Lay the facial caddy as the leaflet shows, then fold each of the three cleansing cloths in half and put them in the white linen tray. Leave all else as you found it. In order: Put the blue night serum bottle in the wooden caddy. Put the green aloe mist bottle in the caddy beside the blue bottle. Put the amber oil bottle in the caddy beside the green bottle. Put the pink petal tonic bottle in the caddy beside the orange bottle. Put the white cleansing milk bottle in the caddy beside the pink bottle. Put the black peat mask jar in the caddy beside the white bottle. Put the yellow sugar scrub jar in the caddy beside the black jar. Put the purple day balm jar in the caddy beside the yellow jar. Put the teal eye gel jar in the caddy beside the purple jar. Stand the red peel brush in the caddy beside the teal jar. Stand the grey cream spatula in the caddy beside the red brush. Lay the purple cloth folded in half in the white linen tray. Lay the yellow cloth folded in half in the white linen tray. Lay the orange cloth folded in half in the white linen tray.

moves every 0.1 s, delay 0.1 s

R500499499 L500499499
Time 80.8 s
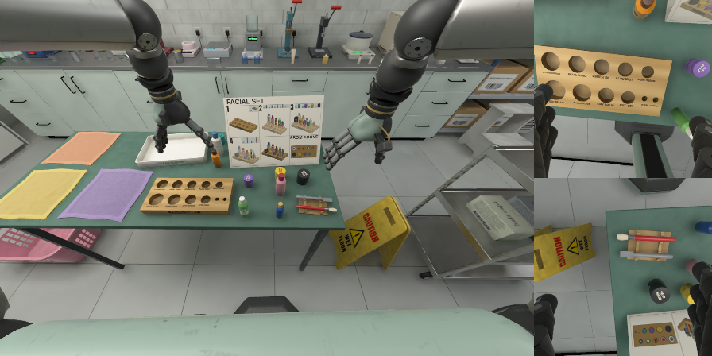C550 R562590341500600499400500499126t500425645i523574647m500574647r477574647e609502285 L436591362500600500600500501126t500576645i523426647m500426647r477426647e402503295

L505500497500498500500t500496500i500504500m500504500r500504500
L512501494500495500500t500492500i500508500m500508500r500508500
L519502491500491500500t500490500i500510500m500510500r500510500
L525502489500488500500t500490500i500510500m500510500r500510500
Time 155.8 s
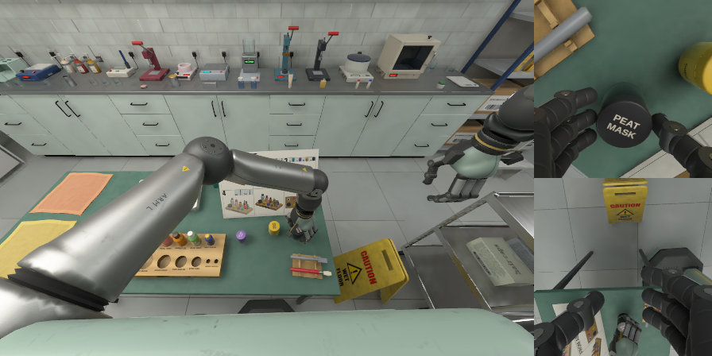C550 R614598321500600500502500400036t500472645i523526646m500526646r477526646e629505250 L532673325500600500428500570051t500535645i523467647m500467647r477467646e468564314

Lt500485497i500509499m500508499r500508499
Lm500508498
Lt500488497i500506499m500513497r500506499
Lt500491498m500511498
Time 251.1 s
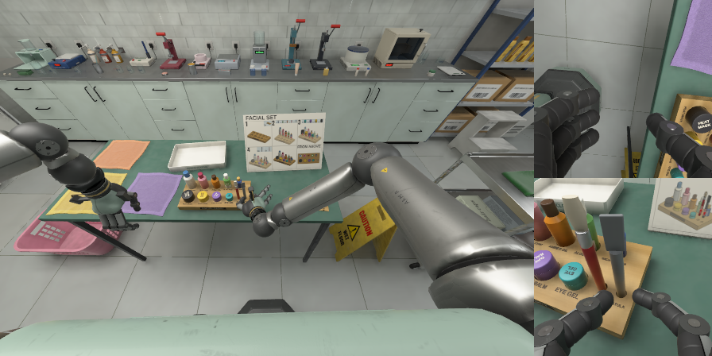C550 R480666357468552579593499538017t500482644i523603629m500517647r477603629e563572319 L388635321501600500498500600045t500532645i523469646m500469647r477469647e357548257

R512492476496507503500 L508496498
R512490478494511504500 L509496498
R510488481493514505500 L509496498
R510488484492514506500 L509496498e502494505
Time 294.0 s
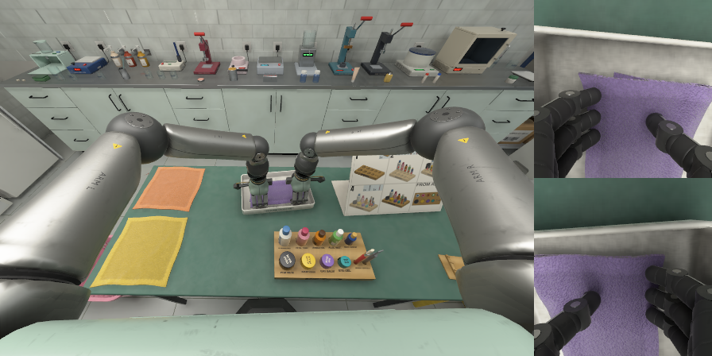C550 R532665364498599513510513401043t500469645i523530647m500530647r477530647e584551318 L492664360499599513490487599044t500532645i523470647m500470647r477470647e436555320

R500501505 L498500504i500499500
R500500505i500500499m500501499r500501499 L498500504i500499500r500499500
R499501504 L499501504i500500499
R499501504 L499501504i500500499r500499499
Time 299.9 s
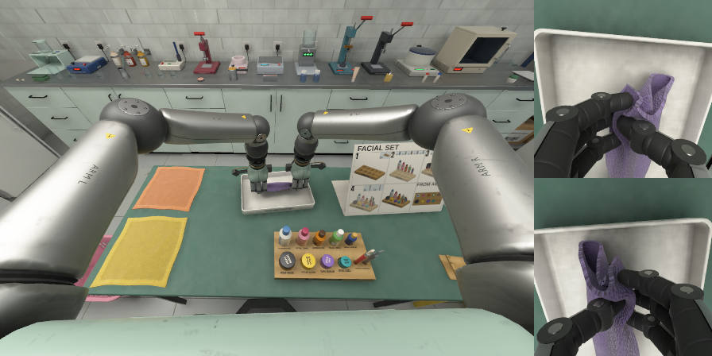C550 R532654368499600505510505401004t500493641i523504643m500515646r477507644e580546318 L491653364499600505490495599001t500503640i523500642m500485647r477493645e438548320

R500506498e496503501 L498507498
R500506498e496504502 L499506498
R501506498 L499506498
R501506498 L499506498
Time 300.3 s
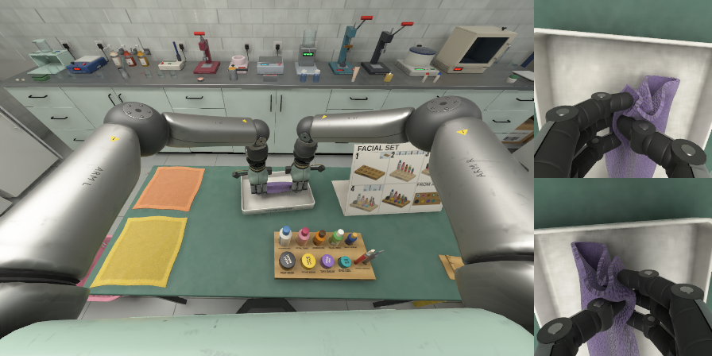C550 R532658367499600505510505401004t500493641i523504643m500515646r477507644e579548319 L492657364500600505490495599001t500503640i523500642m500485647r477493645e439551320

R500505498
hold
hold
hold
R501499498t500517491i500495498m500484494r500492496 L499500498t500484491i500502499m500519493r500510496
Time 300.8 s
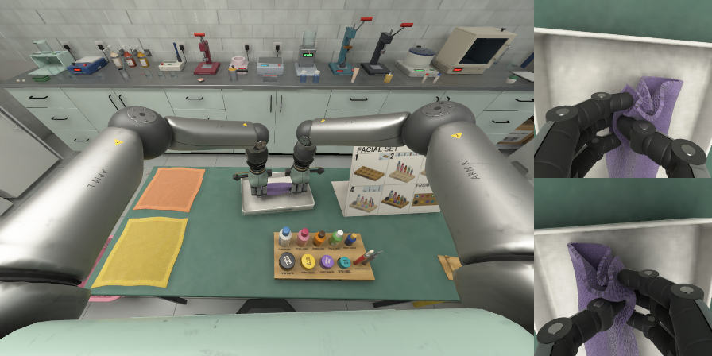C550 R532660367499600505510505401004t500493641i523504643m500515646r477507644e579549319 L491659364500600505490495599001t500503640i523500642m500485647r477493645e439552320

R501499497t500514493i500497499m500486495r500493497 L499500497t500495498i500496502m500512496r500503499
R501499496t500509496i500499500m500489497r500497499 L499500495t500508503i500489504m500504498r500495501
R501499495t500499501i500505502m500495499r500502501 L499499495t500511504i500488504m500502499r500494501
R500499495t500490503i500511503m500501500r500509502 L500499495t500516505i500485504m500498499r500491501
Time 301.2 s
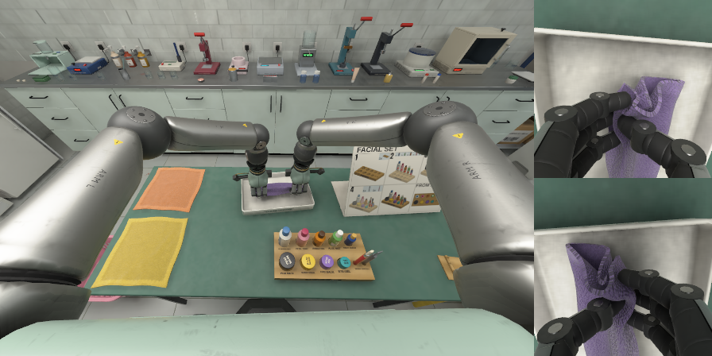C550 R532660366499600505510505401005t500493642i523505644m500515647r477508645e579549319 L491659363499600505490495599002t500505641i523496643m500485647r477491646e438552320

R500499495t500492503i500509502m500498499r500506501 L500499495i500494502m500499500r500495501
R500499495t500489502i500510502m500502499r500508501 L500499494i500494501m500496500r500495501
R499499495t500494501i500503500m500500499r500502500 L500499495t500502500i500499500m500498500r500498500
R499499495t500494500i500504500m500504500r500504500 L501499495t500503500i500495500m500495500r500496500
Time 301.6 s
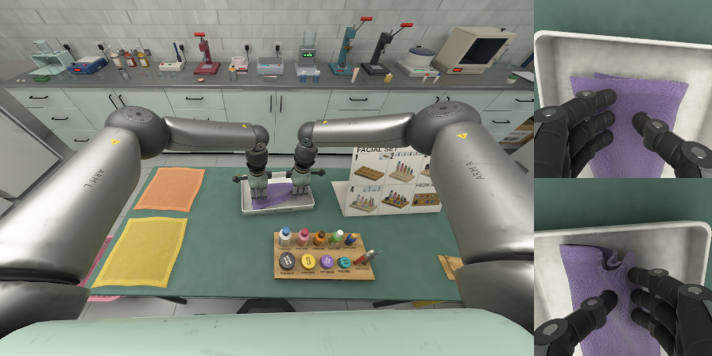C550 R533660365499600505510505401013t500484645i523515647m500515646r477515647e581549318 L491659361499600505490495599017t500519645i523484647m500484647r477484647e437551320

R500499495t500499500i500501500m500502500r500501500 L501499495t500500499i500499500m500499500r500499500
R500498495t500496500i500504500m500505500r500504500 L500498495t500504500i500496500m500496500r500496500
R500497495t500499500i500502500m500502500r500502500 L500498495t500501500i500499500m500499500r500499500
R500497495t500495500i500505500m500505500r500505500 L500498495t500504500i500496500m500496500r500496500
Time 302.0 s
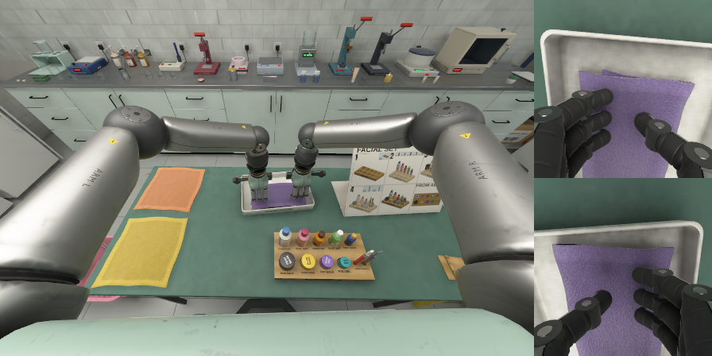C550 R533660363499600505510505401021t500480645i523518647m500518646r477518647e582549318 L492659360499600505490495599022t500521645i523481647m500481647r477481647e437551320

R500497495t500499500i500502500m500501500r500502500 L500497495t500501500i500499500m500499500r500499500
R500497495t500496500i500504500m500504500r500504500 L500497495t500504500i500496500m500496500r500496500
R500497495t500498500i500501500m500501500r500501500 L499497495t500501500i500499500m500499500r500499500
R500497495t500495500i500504500m500505500r500504500 L499497495t500504500i500496500m500496500r500496500
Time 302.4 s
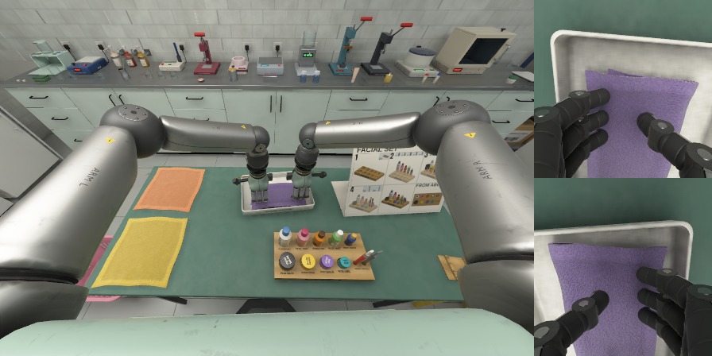C550 R533659361499600505510505401027t500477645i523522647m500522646r477522647e583548318 L492658358500600505490495599028t500523645i523478647m500478647r477478647e436551320

R500497495t500493500i500507500m500507500r500507500 L500497495t500507500i500493500m500493500r500493500
R500498495t500490500i500510500m500510500r500510500 L500497495t500510500i500490500m500490500r500490500
R500498495m500507500 L500497496
Rt500495500 L500498497
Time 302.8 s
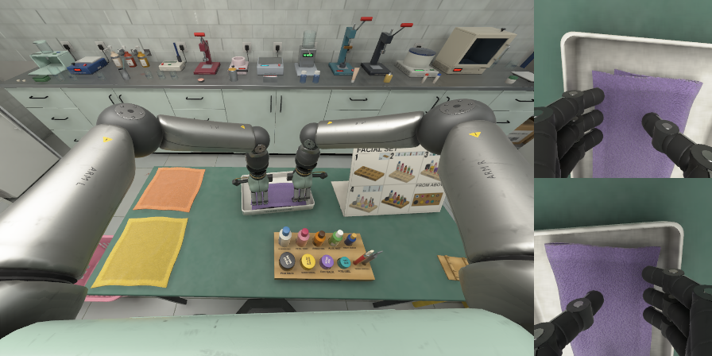C550 R533658360499600505510505401041t500470645i523529647m500529646r477529647e584548317 L492657356499600505490495599040t500529645i523472647m500471647r477471647e435550320

hold
hold
hold
R498493499t500502500i500498500m500499500r500498500 L498494499t500498500i500502500m500502500r500502500
R497487498t500503500 L497488498t500497500
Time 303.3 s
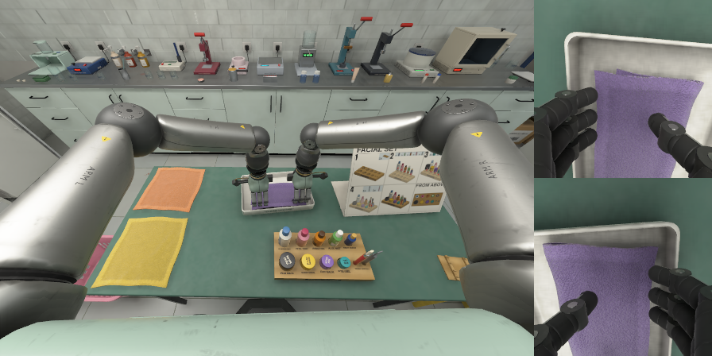C550 R533658359499600505510505401049t500466645i523533647m500533646r477533647e585548317 L492657356499600505490495599050t500534645i523467647m500467647r477467647e435550320

R496482498t500509498i500496499m500496499r500496499 L496483498t500492498i500504499m500504499r500504499
R495480497t500501500i500499500m500500501r500499500 L494480498t500499500i500501500m500501500r500501500
R491477497m500499500 L490477497
R486476495 L486476496
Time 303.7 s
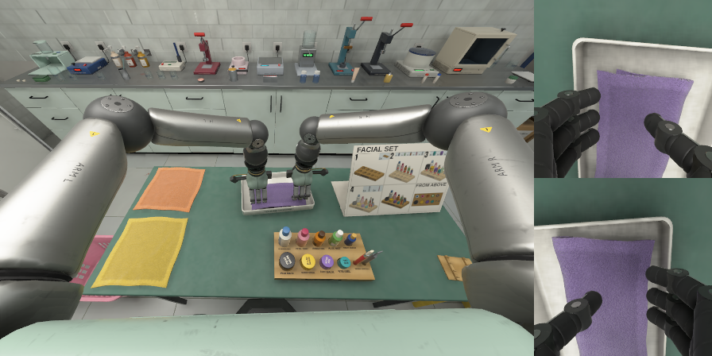C550 R532651359499600505510505401042t500471644i523530646m500531646r477530646e585544317 L491650356499600506490494599042t500530644i523470647m500470646r477470647e432546319

R479477493500501500500m500499500 L479477494
R472478490499501500500 L472479492499501500500
R467483487499501500500 L466484491
R464487486499501499500e472494506 L463489489499502500500e469489490
